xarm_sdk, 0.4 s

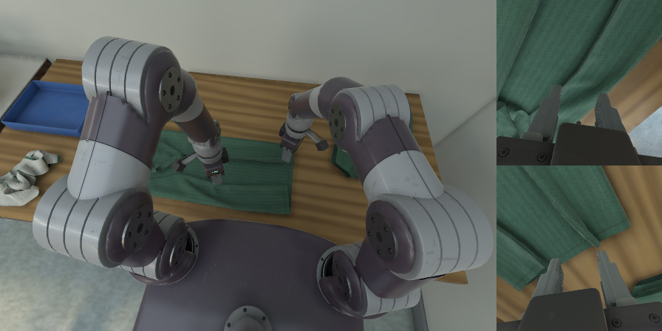R 438 -71 102, -1 -1 -100, 91 -41 -1, 45. L 320 157 114, 1 0 -100, -91 -42 -1, 45. Base. Head 8 62. Camera 6 10 793, 46 7 -88, 14 -99 0
right.set_servo_cartesian([437.6, -71.3, 101.9, -179.6, 0.5, 65.7])
right.set_gripper_position(411)
left.set_servo_cartesian([319.5, 156.9, 113.6, -179.6, -0.2, -65.2])
left.set_gripper_position(405)
base.move(0.0, 0.0, 0.0)
head.move(8.1, 62.0)

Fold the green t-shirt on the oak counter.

right.set_servo_cartesian([468.8, -68.7, 95.7, -180.2, 0.1, 52.1])
left.set_servo_cartesian([306.6, 98.7, 109.5, -180.2, -0.5, -51.1])
base.move(0.0, -0.2, 0.0)
